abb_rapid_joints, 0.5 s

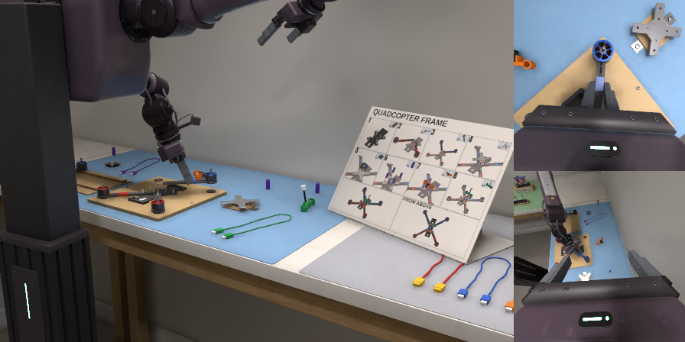R joints 1 103 12 107 -53 54 -121, 463 -284 442, 21 75 -63, 97 -25 2, 110. L joints 74 20 -112 106 -45 -32 -68, 375 -48 53, 23 -30 -93, -80 -60 0, 15. Torso joints 870. Base. Camera -895 -925 494, 86 44 -26, 46 -89 -1
T_ROB_R: MoveAbsJ [0.9,103.1,11.8,107.2,-53.1,53.5,-120.9], vmax, fine, tool0;
T_ROB_R: g_MoveTo 110.0;
T_ROB_L: MoveAbsJ [74.1,19.9,-112.1,106.1,-45.3,-32.1,-68.4], vmax, fine, tool0;
T_ROB_L: g_MoveTo 15.3;
Set_torso [869.9];
Set_base [0.0,0.0,0.0];

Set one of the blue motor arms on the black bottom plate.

T_ROB_L: MoveAbsJ [72.3,19.3,-113.8,103.6,-41.9,-32.6,-71.2], vmax, fine, tool0;
T_ROB_L: g_MoveTo 0.3;
Set_base [0.1,0.0,0.0];
